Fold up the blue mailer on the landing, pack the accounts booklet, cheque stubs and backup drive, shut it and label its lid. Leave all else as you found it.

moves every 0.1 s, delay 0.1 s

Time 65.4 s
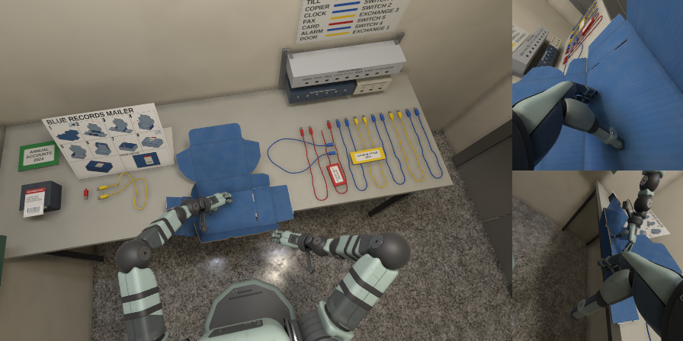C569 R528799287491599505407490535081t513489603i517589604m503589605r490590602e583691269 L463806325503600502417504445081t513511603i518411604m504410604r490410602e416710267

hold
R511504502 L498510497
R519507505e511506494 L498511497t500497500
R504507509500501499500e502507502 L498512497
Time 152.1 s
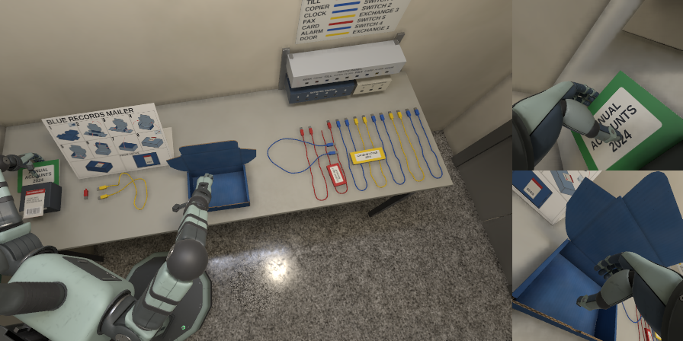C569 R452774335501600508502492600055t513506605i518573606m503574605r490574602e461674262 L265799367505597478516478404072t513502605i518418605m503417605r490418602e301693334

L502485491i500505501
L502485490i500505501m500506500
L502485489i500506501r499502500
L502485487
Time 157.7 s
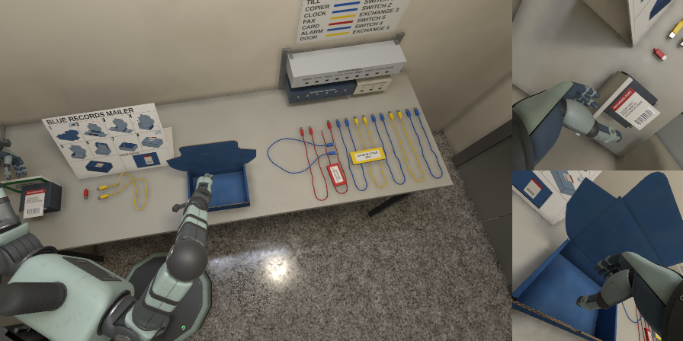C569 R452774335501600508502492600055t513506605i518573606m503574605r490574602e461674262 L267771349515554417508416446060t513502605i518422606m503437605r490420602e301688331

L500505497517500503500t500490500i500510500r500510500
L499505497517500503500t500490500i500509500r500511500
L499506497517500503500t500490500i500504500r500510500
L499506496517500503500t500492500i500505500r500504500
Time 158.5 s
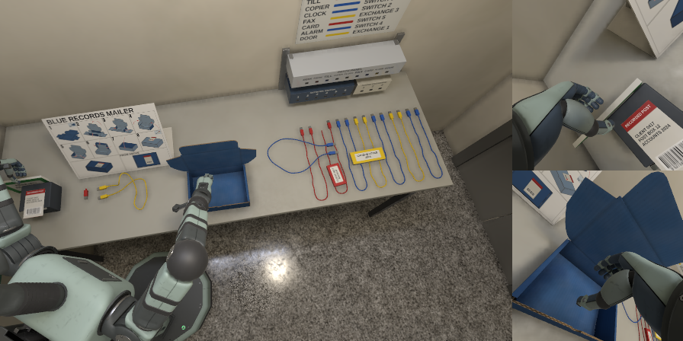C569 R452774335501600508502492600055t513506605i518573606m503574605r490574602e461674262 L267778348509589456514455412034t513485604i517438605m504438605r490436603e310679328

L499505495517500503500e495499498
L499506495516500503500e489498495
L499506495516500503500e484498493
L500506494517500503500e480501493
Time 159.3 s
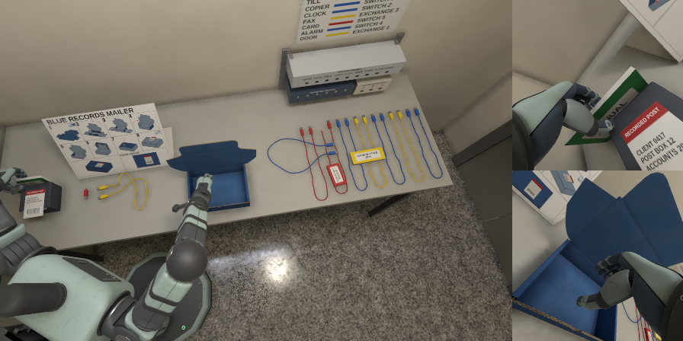C569 R451774335501600508502492600055t513506605i518573606m503574605r490574602e461674262 L266783346501600498517498401034t513484605i517437605m504438605r490436603e299678323

hold
hold
hold
L500500498
L500500498
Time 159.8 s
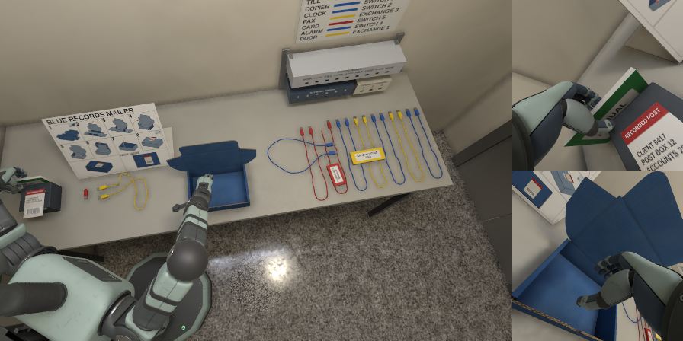C569 R452774335501600508502492600055t513506605i518573606m503574605r490574602e461674262 L266783347501600498517498401034t513484605i517437605m504438605r490436603e299679323

hold
hold
Lt500498500i500502500m500502500r500502500
Lt500495500i500505500m500505500r500506500
Lm500505500
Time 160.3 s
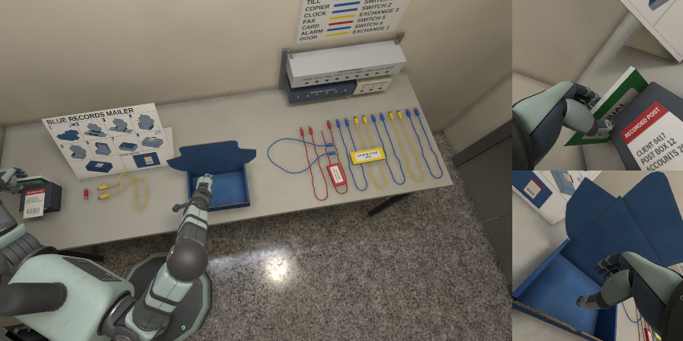C569 R452774335501600508502492600055t513506605i518573606m503574605r490574602e461674262 L266783347501600498517498401032t513483605i517438605m504439605r490437603e299679323

Lt500495500i500505500m500505500r500506500
Lt499495500i500505500m500505500r500506500
Lt499495500i500505500m500505500r499506500
Lt500496500i500505500m500505500r500506500
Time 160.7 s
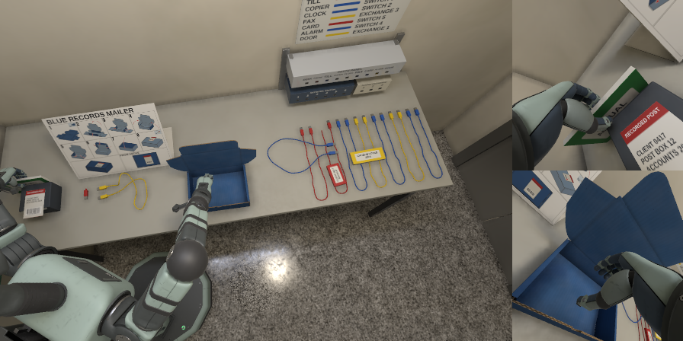C569 R452774335501600508502492600055t513506605i518573606m503574605r490574602e461674262 L266783347501600498517498401019t513477605i517445605m504445605r490445603e299679323

Lt500495500i500505500m500505500r500506500
Lt500495500i500505500m500505500r500506499
Lt500495500i500505500m500506500r500506499
Lt500498500i500505500m500506500r500501500
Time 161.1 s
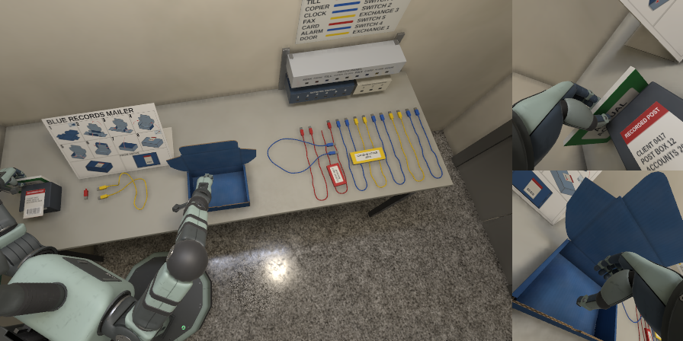C569 R452774335501600508502492600055t513506605i518573606m503574605r490574602e461674262 L266783347501600498517498401009t513472605i517451605m504451606r489452603e299679323

Lt500500499i500506500m500500499
Lt501493498i500503499m500502498r500502499
Lt502482494i500507496m500505497r500503499
Lt503474490i499511494m500508497r500504498
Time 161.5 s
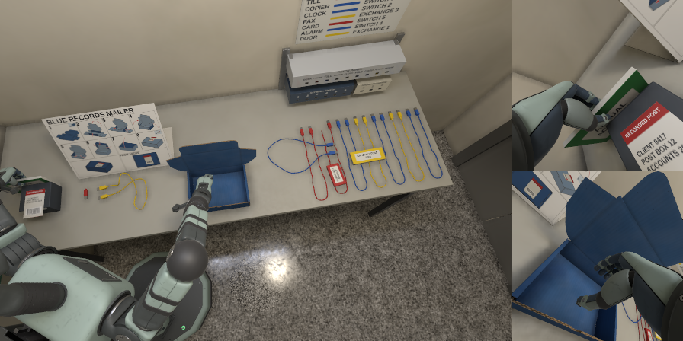C569 R452774335501600508502492600055t513506605i518573606m503574605r490574602e461674262 L266783347501600498517498401007t513473605i518453606m504453605r489453602e299679323

Lt503472488i499514494m500508497
Li499514494m500509496r501504498
hold
Lt503474488
hold
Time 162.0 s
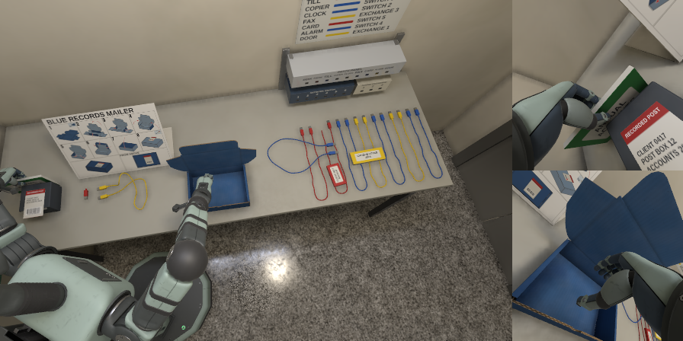C569 R452774335501600508502492600055t513506605i518573606m503574605r490574602e461674262 L266783347501600498517498401004t513470605i519453605m503453605r490453602e299679323

hold
L500493499
L500487500
L500479501
L501473501
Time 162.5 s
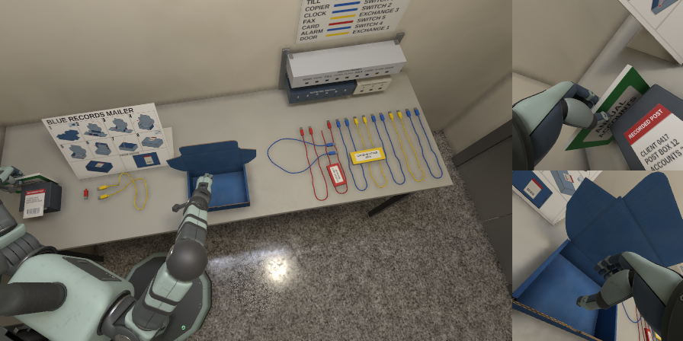C569 R452774335501600508502492600055t513506605i518573606m503574605r490574602e461674262 L266780347501600498517498401004t514470605i519453606m503454605r490454602e300677323

L501468501t501474488i498515493r500502499
L500463500
L500456500
L500454499
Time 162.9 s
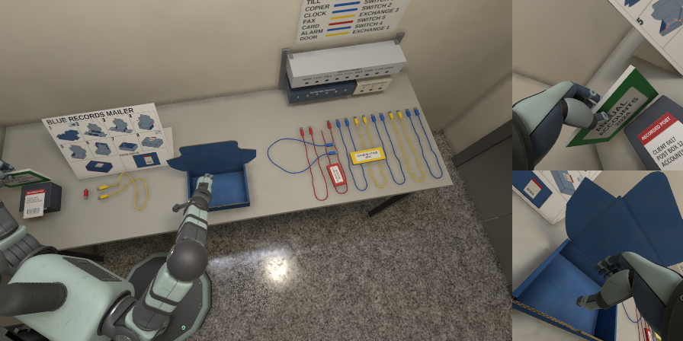C569 R452774335501600508502492600055t513506605i518573606m503574605r490574602e461674262 L266765348501600498517498401004t514471605i523455605m503454605r490453602e308670319

L501470498
L501489498i493514493
hold
hold
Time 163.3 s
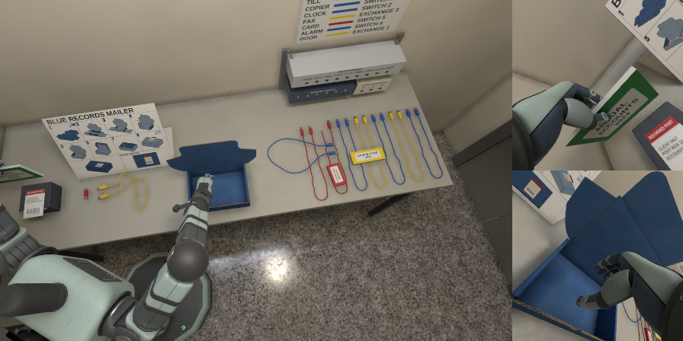C569 R452774335501600508502492600055t513506605i518573606m503574605r490574602e461674262 L266755348501600498517498401004t513471605i521454605m502454605r489453602e314664314

hold
hold
B502497500
B506487500
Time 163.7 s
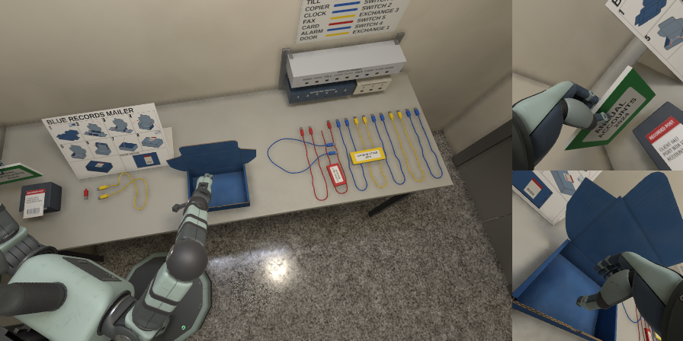C569 R452774335501600508502492600055t513506605i518573606m503574605r490574602e461674262 L266755348501600498517498401004t512471605i518454605m502454605r490454601e314664314

B513473500
B519461500
B523453500
B524449500
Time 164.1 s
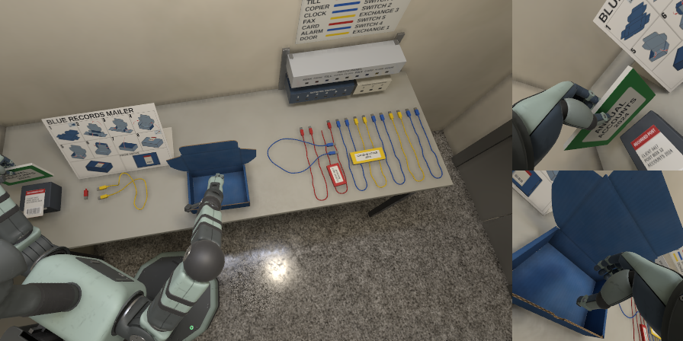C569 R466774335501600508502492600055t513506605i518573606m503574605r490574602e473675262 L280755348501600498517498401004t512471605i518454605m502454605r490454601e326664314

B524451500
B521457500
B515468500
B509481500
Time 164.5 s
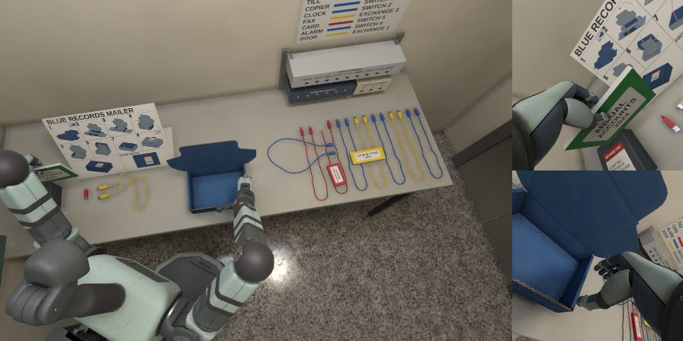C569 R490775335500600508502492600055t513506605i518573606m503574605r490574602e497674261 L304755347501600498517498401004t512471605i518454605m502454605r490454601e349664313

B503493500
B501496500
Lt503473488r500501500 B501492501
B502485502
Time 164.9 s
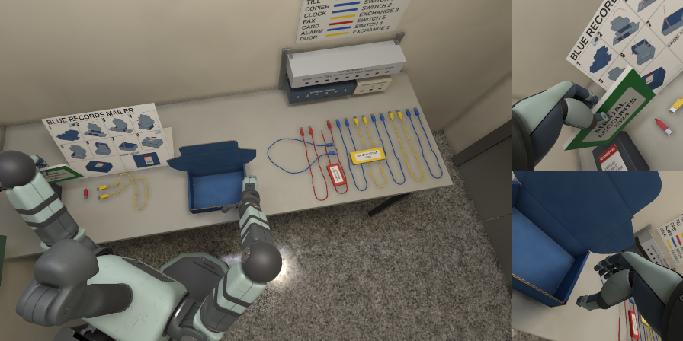C569 R493774334501600508502492600055t513506605i518573606m503574605r490574602e502674261 L307755347502600498517498401004t512471605i518454605m502454605r490454601e355664313

B503478503
B505471503
B506466504
B506462505
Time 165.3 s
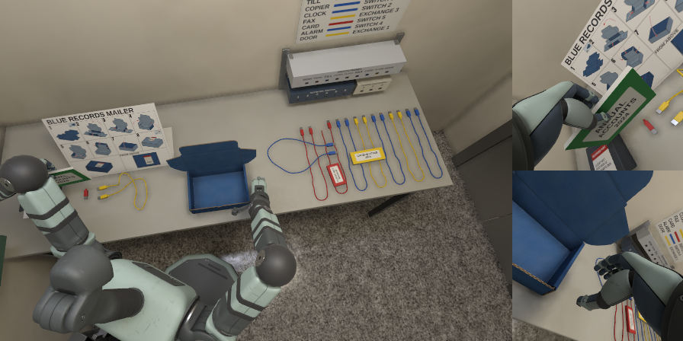C569 R503774332501600508501492600055t513506605i518573606m503574605r490574602e511675259 L317755343501600498518498402004t512471605i518454605m502454605r489454602e364664310

L498500499 B507457506
B508453506
B508448507
B509444507
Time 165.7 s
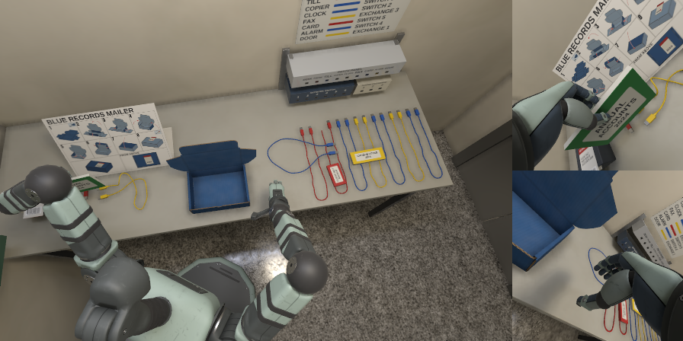C569 R519774328501600508499492600055t513506605i518573606m503574605r490574602e529674255 L333755335502600498519498402004t512471605i518454605m502454605r489454602e380664304

B510441508
B510438508
B510435508
B511433509
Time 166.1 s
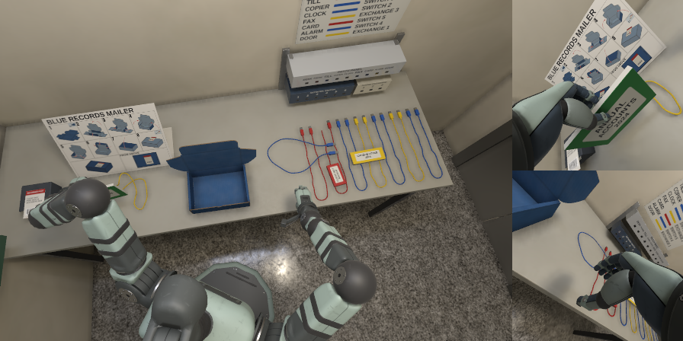C569 R544774323501600508497492600055t513506605i518573606m503574605r490574602e554674250 L357755326501600498522498402004t512471605i518454605m502454605r489454602e404664295

B511431509
B511430509
B512429509
B512430509
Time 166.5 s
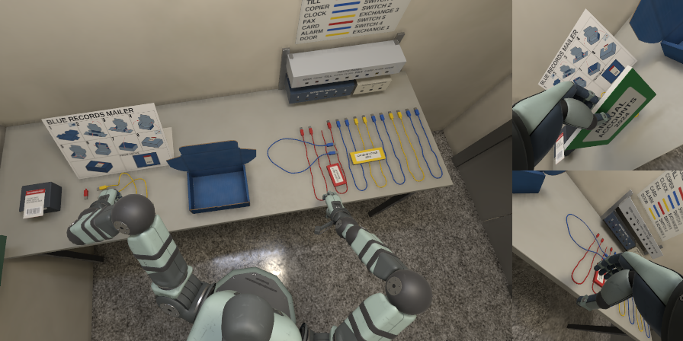C569 R571774317500600508494492600055t513506605i518573606m503574605r490574602e582674245 L384755315501600498525498403004t512471605i518454605m502454605r489454602e432664286

B511430509
B511431509
B511432509
B511434509
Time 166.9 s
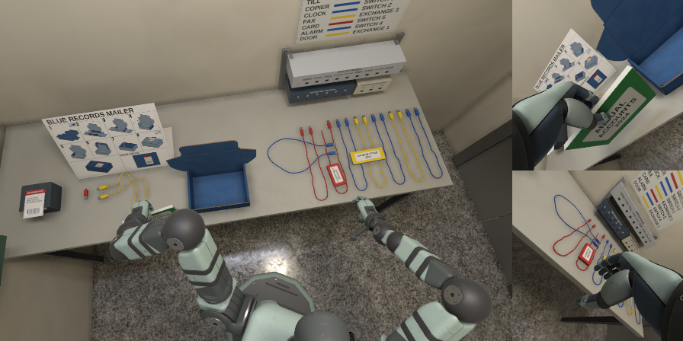C569 R599774313500600508491492599055t513506605i518573606m503574605r490574602e612674241 L412755305501600498527498404004t512471605i518454605m502454605r489454602e460664277

B510436508
B510439508
B510443508
B509446507
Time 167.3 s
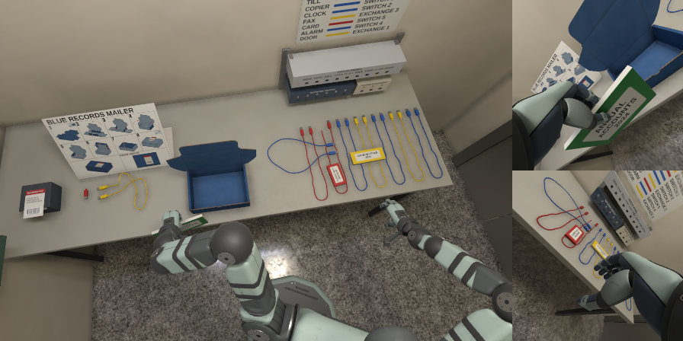C569 R624774309500600508489492599055t513506605i518573606m503574605r490574602e640674238 L438755297501600499530498405004t512471605i518454605m502454605r489454602e487664270

B508450506
B507455506
B506460506
B506464505
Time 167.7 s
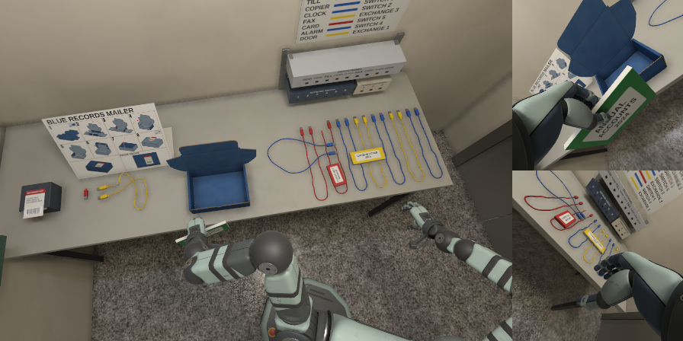C569 R643774307500600508487492599055t513506605i518573606m503574605r490574602e661674236 L457755291501600499532498405004t512471605i518454605m502454605r489454602e507664265

B505469504
B504475503
B503481502
B502487501
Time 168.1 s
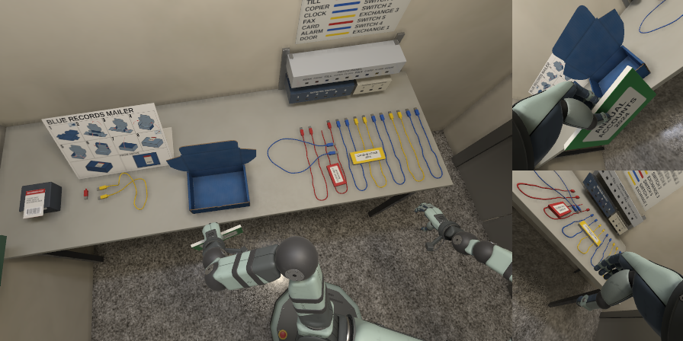C569 R655774306499600508486492599055t513506605i518573606m503574605r490574602e675674235 L469755288501600499533498406004t512471605i518454605m502454605r489454602e521664262

B501493501
hold
hold
hold
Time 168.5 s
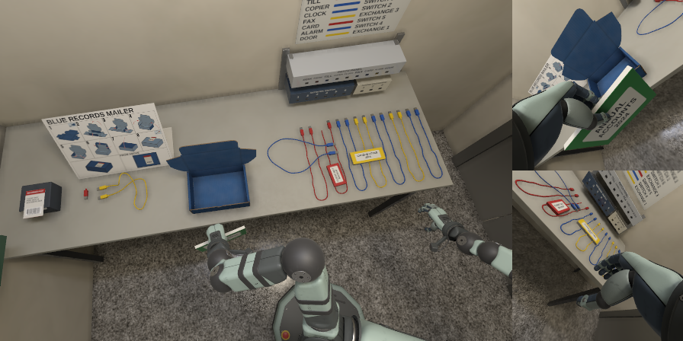C569 R657774305500600508486492599055t513506605i518573606m503574605r490574602e678674235 L471755287501600499533498406004t512471605i518454605m502454605r489454602e524664261

hold
hold
L499498518501503501500
L495499537502506501500
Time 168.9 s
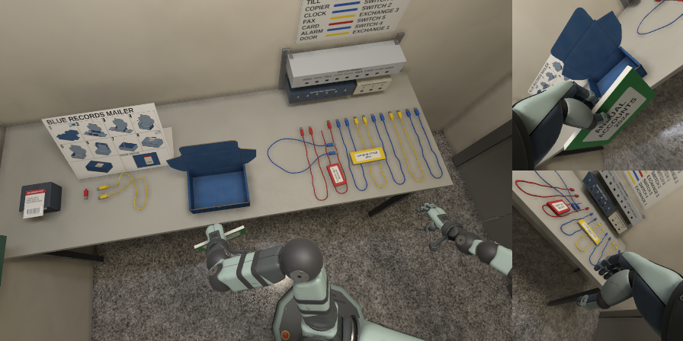C569 R657774306500600508486492599055t513506605i518573606m503574605r490574602e678674235 L471755288501600499532498405004t512471605i518454605m502454605r489454602e524664261

L493501544502507501500
L493501544503507501500
L493500544503508501500
L494499543503508501500
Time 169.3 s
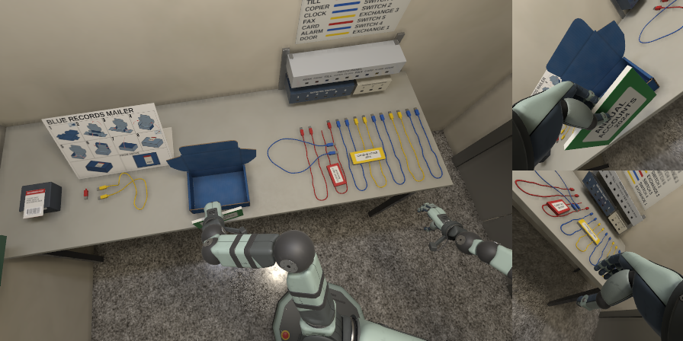C569 R656774306500600508486492599055t513506605i518573606m503574605r490574602e678674235 L467756308500600502522502402004t512471605i518454605m502454605r489454602e521669266

L494499542503507501500
L494500543503506501500
L494502543506505501500
L494505542509504502500
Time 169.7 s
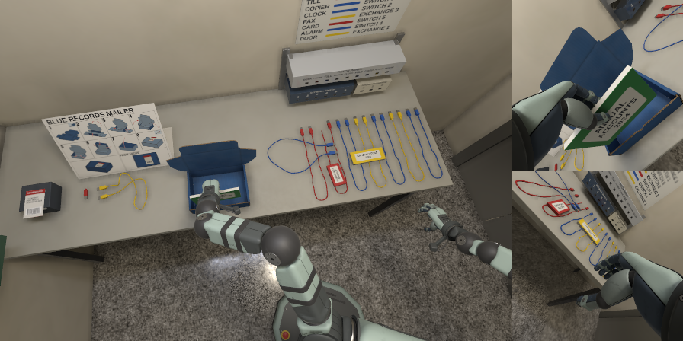C569 R657774306500600508486492599055t513506605i518573606m503574605r490574602e678674235 L464757328499600506511506401004t512471605i518454605m502454605r489454602e514676270

L495507541512502503500
L495508537513501502500
L498504522509500501500
hold
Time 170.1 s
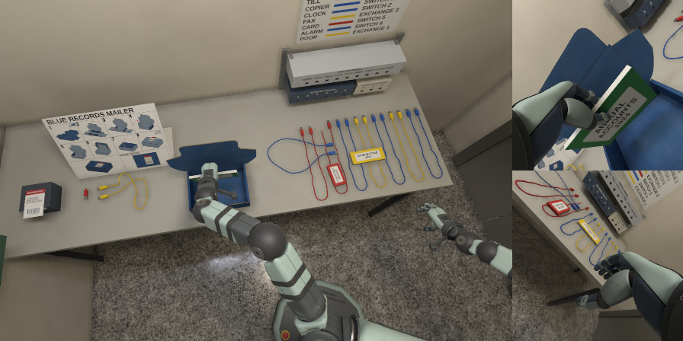C569 R657774306500600508486492599055t513506605i518573606m503574605r490574602e678674235 L461761346497598521508522403004t512471605i518454605m502454605r489454602e507686273

L501498498501500501500
hold
L501500498
L501510499504500501500
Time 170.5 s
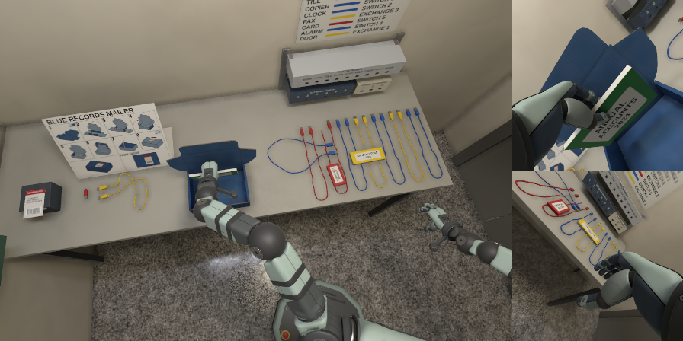C569 R657774305500600508486492599055t513506605i518573606m503574605r490574602e678674235 L461761347496597523508523403004t512471605i518454605m502454605r489454602e507687274

L501521500507500501500
L500526500508500501500
L501526500508500501500
L501526499508500501500
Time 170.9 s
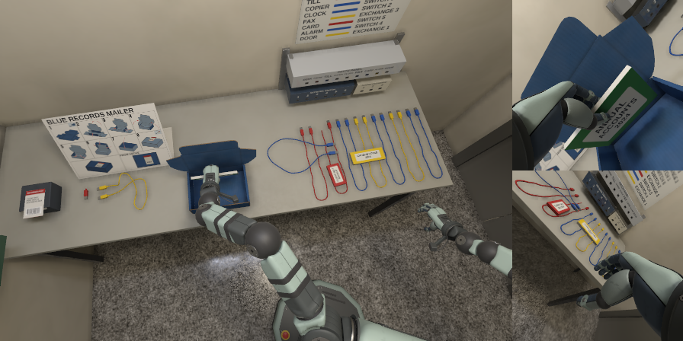C569 R657774306500600508486492599055t513506605i518573606m503574605r490574602e678674235 L461770348495595532508533406004t512471605i518454605m502454605r489454602e504691275

L501524499508500501500
L501518499506500501500
L501511499504500501500
L501506498503500500500
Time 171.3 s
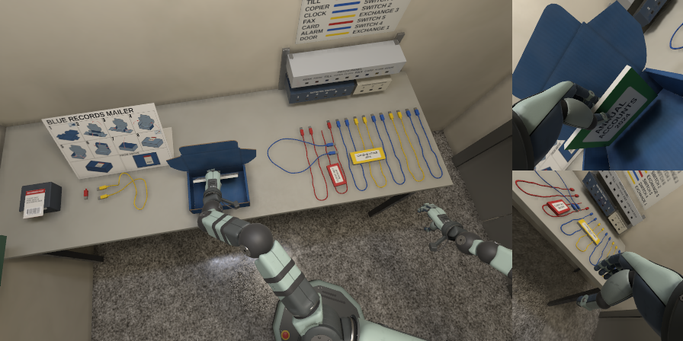C569 R657774306500600508486492599055t513506605i518573606m503574605r490574602e678674235 L461780348494591541507542409004t512471605i518454605m502454605r489454602e500700276

L501505498503500500500
L501505499503500500500
L501505499502500501500
L501503498
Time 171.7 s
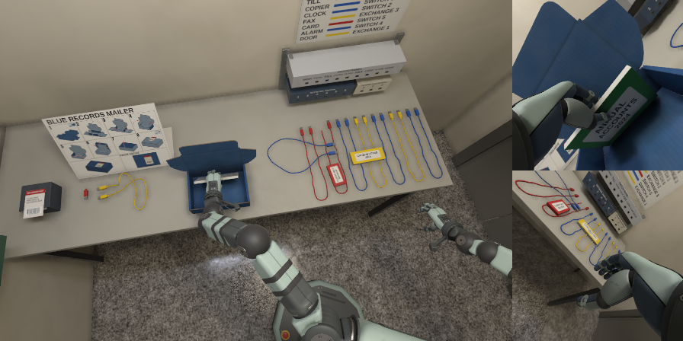C569 R657774306500600508486492599055t513506605i518573606m503574605r490574602e678674235 L461783349494589545507545411004t512471605i518454605m502454605r489454602e498703276

L501500498501500500500
L501498498
hold
hold
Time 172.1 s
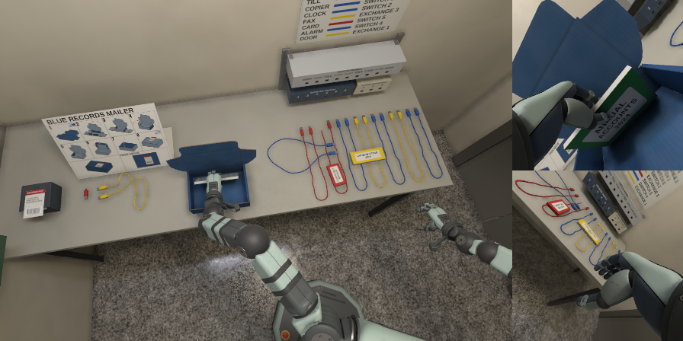C569 R657774306500600508486492599055t513506605i518573606m503574605r490574602e678674235 L461784349493589546507546412004t512471605i518454605m502454605r489454602e498704276

hold
L501498499
L502498499
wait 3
Lt501486495i499508497m501505498
Lt499500500i500501500m500501500r500501500
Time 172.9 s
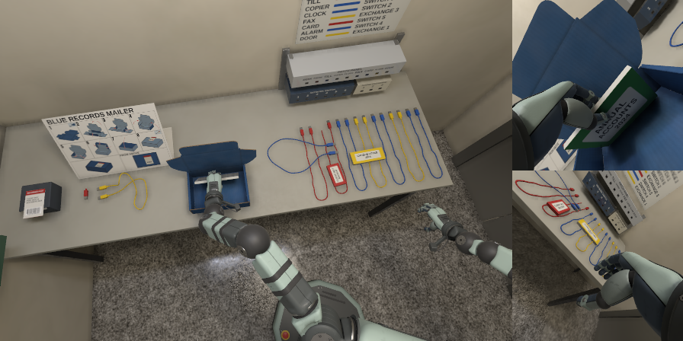C569 R657774306500600508486492599055t513506605i518573606m503574605r490574602e678674235 L462784349493589546507546412004t512471605i518454605m502454605r489454602e498704276

L501498499501499499500t500501500i500499500m500499500r500499500
hold
Lt500500499i500499500m500499500r500498500
L501498498501500500500i500499500m500498500r500498500
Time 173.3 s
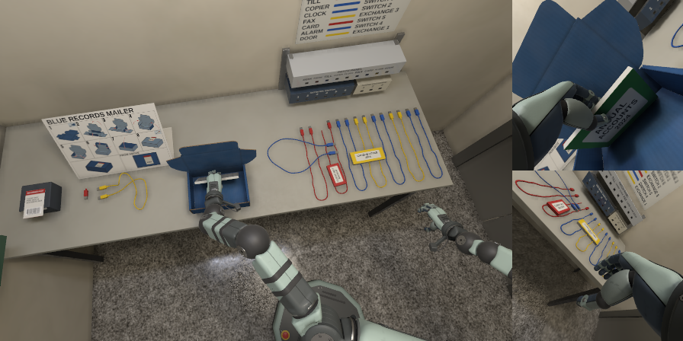C569 R657774306500600508486492599055t513506605i518573606m503574605r490574602e678674235 L462784349494588546508547412008t512473605i518452605m502453606r489453602e498704276

L501498498501499500500t500504500i500495500m500495500r500494500
Lt501507500i500492500m500491500r500491500
L501498499501500500500t501510500i500489500m501489500r500489500
L501498499501500499500t501512499i499489500m501489500r500490500
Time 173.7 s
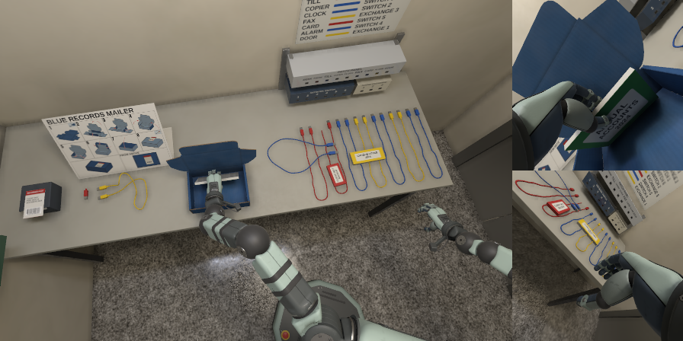C569 R657774306500600508486492599055t513506605i518573606m503574605r490574602e678674235 L462784349493588547509547412017t512477605i518448605m502448606r489447602e498704276

L501498499501499499500t501514499i499488500m501489500r500489500
Lt500515498i499489500m500489500r500489500
Lt500516498i500489500m500489500r500488500
L501498499501500500500t500516498i500489500m500489500r500488500
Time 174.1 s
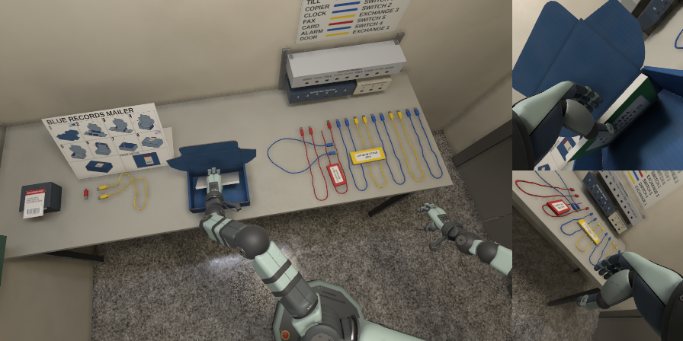C569 R657774306500600508486492599055t513506605i518573606m503574605r490574602e678674235 L462784349494588548510548413047t513494604i517434606m503434606r489434602e497704275

L501498499501499500500t500515498i500489500m500489500r500489500
Lt500513498i500489500m500489499r500490500
L501498499501500499500t500511497i500492500m500489499r500489500
Lt500508497i500492498m500490499r500493500
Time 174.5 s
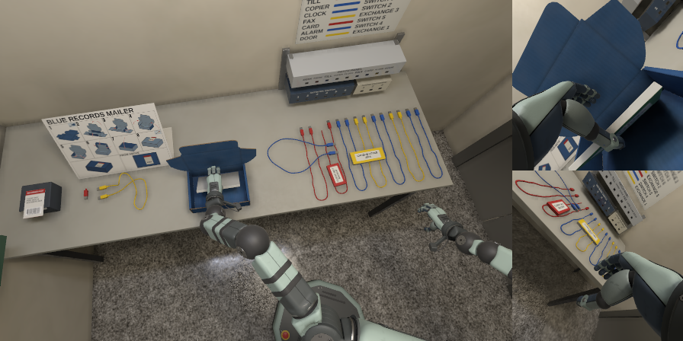C569 R657774306500600508486492599055t513506605i518573606m503574605r490574602e678674235 L462784349493587549511549414081t513513602i518419606m503420606r489420602e498704276

L501499498t500503498r500494500
Lt500499500m500497500
Lt500495502
L501498499500499500500t500492504
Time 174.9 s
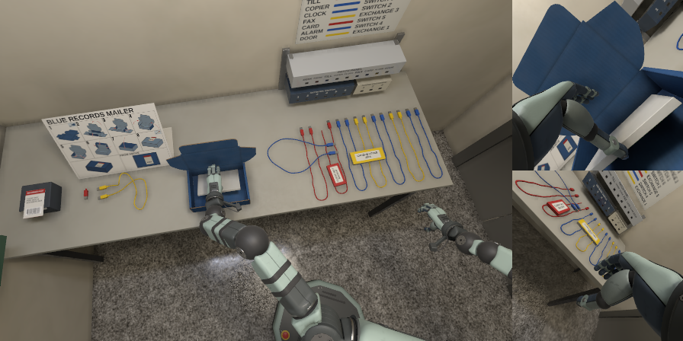C569 R657774306500600508486492599055t513506605i518573606m503574605r490574602e678674235 L462784349494587549511550414081t513520599i517414605m503411605r489411602e497704275

Lt500493504
Lt500494503
hold
hold
